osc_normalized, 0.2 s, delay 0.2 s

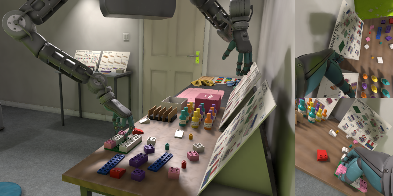R 217 -134 33, 0 1 -100, 69 72 1, 25, tips 15 26 124, 24 67 125, 7 67 125, -10 42 56. L 302 305 307, -46 0 -89, -89 0 46, 96, tips 15 12 123, 21 -106 124, 4 -106 125, -13 -107 122. Base. Camera 1121 -364 390, -91 34 -22, 34 94 2

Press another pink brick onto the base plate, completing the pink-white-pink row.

[0.002, 0.005, -0.002, 0.000, 0.000, 0.000, 0.77, 0.000, 0.000, 0.000, 0.000, 0.000, 0.000, 0.000, 0.000, 0.000, 0.000, 0.000, 0.000, 0.000, 0.000, 0.000, 0.000, 0.000, 0.000, -1.00, 0.000, 0.000, 0.000, 0.000, 0.000, 0.000, 0.000, 0.000, 0.000, 0.000, 0.000, 0.000, 0.000, 0.000, 0.000]
